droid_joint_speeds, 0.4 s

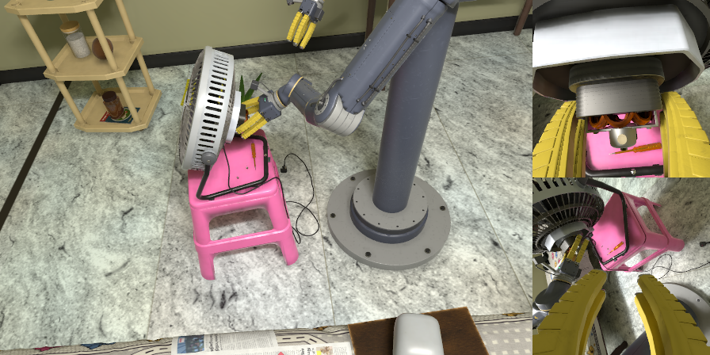R joints -25 49 -9 123 66 -46 -110, 365 -296 758, 50 50 -70, -37 -61 -70, 41. L joints 35 13 -92 80 -4 -81 -54, 585 5 651, 87 -1 -50, -1 -100 0, 96. Camera 423 1111 1589, 6 -67 -74, -100 2 -10

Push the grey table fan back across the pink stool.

[0.00, 0.00, 0.00, 0.00, 0.00, 0.00, 0.00, 0.64, 0.18, -0.10, -0.05, -0.35, 0.05, 0.28, -0.01, 0.22]
